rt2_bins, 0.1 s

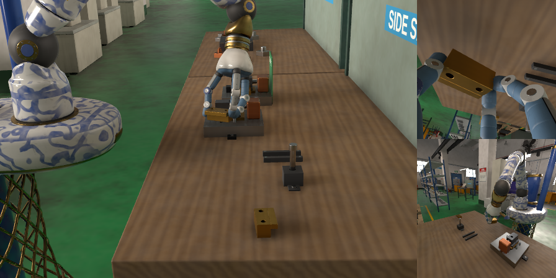R 510 35 102, -11 -41 -90, 96 -28 1, 41, tips 0 -59 152, 7 10 148, -9 10 147. Base. Camera 609 -1087 449, -13 93 -35, 99 12 -5

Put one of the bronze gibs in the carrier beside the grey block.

0 128 149 132 128 128 137 208 128 128 128 128 128 128 128 128 128 128 128 128
